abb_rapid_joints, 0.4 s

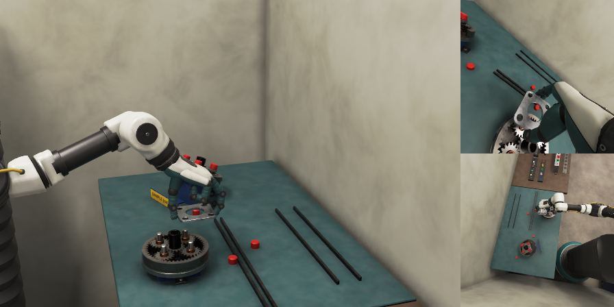R joints 11 33 98 27 -71 11, 499 -417 964, 0 -1 -100, 99 -11 0, 77, tips 16 3 125, 23 97 127, 6 94 125, -10 41 57, -22 41 52. Torso joints 459. Base. Camera 98 -1492 1491, 39 86 -33, 91 -42 -1
MoveAbsJ [11.2,32.8,98.0,26.5,-71.3,10.9], vmax, fine, tool0;
g_MoveTo 77.1;
Set_thumb [15.9,3.2,124.7];
Set_index [23.3,96.8,127.0];
Set_middle [6.3,93.8,125.2];
Set_ring [-9.7,40.9,56.9];
Set_little [-21.6,40.7,51.7];
Set_torso [458.6];
Set_base [0.0,0.0,0.0];

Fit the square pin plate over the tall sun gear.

MoveAbsJ [-2.9,46.4,106.4,33.3,-63.5,22.6], vmax, fine, tool0;
g_MoveTo 62.2;
Set_thumb [15.4,15.4,125.3];
Set_index [23.3,96.1,127.6];
Set_middle [6.3,82.2,124.4];
Set_ring [-10.6,43.3,55.4];
Set_little [-21.5,41.4,51.0];
Set_base [-0.2,0.1,0.0];
